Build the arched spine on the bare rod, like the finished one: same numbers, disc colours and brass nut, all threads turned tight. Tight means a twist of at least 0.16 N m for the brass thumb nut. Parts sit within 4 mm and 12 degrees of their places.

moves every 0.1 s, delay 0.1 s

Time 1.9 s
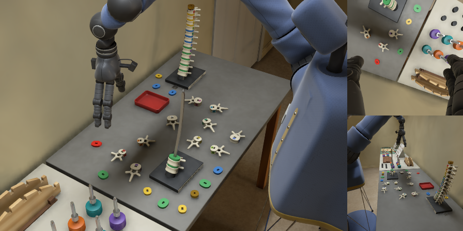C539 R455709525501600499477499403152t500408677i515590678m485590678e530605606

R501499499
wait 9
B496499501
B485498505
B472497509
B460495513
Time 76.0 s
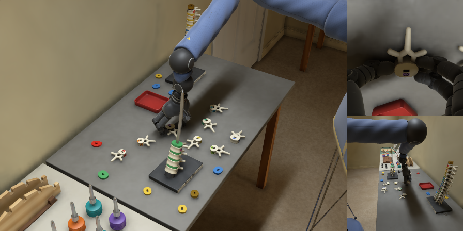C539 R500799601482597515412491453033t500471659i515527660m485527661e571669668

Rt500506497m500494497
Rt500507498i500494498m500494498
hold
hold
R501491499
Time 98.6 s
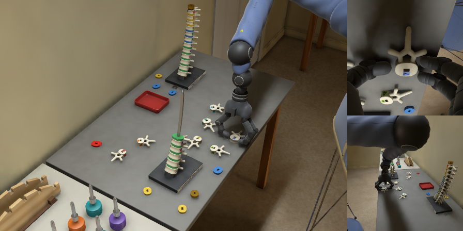C539 R564799582495597477583491445046t500465658i515534660m485533660e606669693

hold
Rt500507500i500492500m500492500
Rt500511500i500488500m500488500
Rt500506500
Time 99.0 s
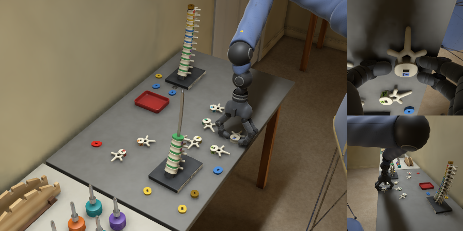C539 R565799582495597477583491445040t500468658i515531660m485530660e606669693

Rt500503500i500495500m500495500
Rt500499499i500500499m500500499
Rt500503498i500499499m500498498
Rt500506497i500496498m500496497
Rm500495498
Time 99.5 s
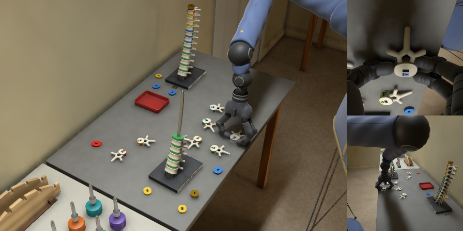C539 R565799582495597477583491445032t500471658i515526660m485525660e606669693

Rt500507498i500494498m500494498
hold
Ri500493498
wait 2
R500491499e504494502
R500481499e505487502
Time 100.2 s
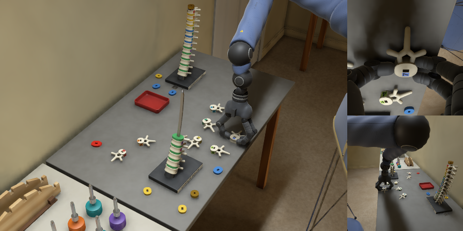C539 R565799582495597477583491445030t500472658i515525660m485524660e606669693

R498468496
R495457493
R488450488
R482448483e488469489
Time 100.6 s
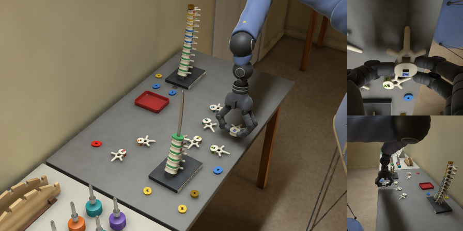C539 R563786581494597476583491445030t500472658i515525660m485524660e607662693

R478448480501501499500e482465484
R477448479e484467484
R477448479500501500500e487469484
R477447478500501500500e487469483
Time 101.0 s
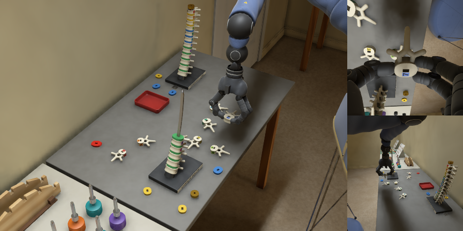C539 R554763573495597477583491444030t500472658i515525660m485524660e600647687

R477447478e488469483
R477448479e490470483
R477448479500501500500e491471483
R477448478e491471481
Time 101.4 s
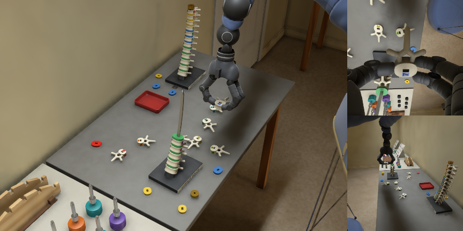C539 R543741565495597477582491444030t500472658i515525660m485524660e594632679

R478450478500501500500e491473480
R478450478e492474480
R477453478501501500500e490475478
R475457477e488477476
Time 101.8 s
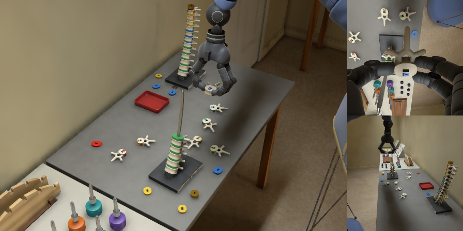C539 R532718555494597477581491442030t500472658i515525660m485524660e589618669

R473463475e486480475
R472472474500501500500e483484474
R471488473e479492474
R472501474
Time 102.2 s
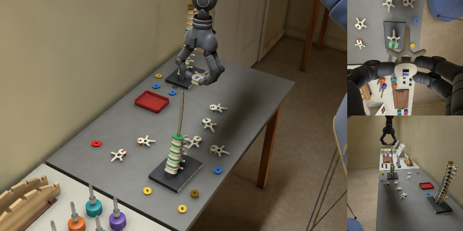C539 R520702545495597478580491441030t500472658i515525660m485524660e582608657

R479507481
R487505488500501501500
R495502493
R499500496
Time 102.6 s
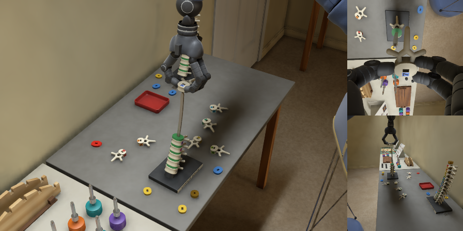C539 R509704537495598478580491441030t500472658i515525660m485524660e574608647

R500500498
hold
hold
hold
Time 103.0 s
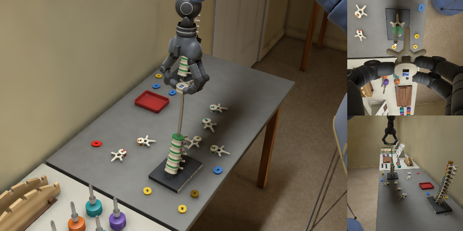C539 R509705536494597478580491440030t500472658i515525660m485524660e573608647

hold
R502499505
R502500512501500499500
R502502516501500498500
R502504516502500498500
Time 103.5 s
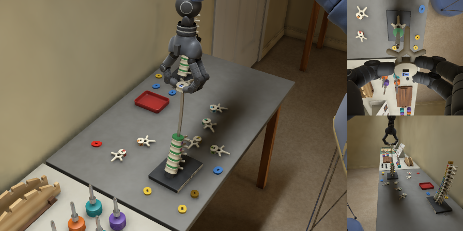C539 R509705539495598479580491440030t500472658i515525660m485524660e574609649

R502505512
R501505506e503502505
R501505501
R501504499
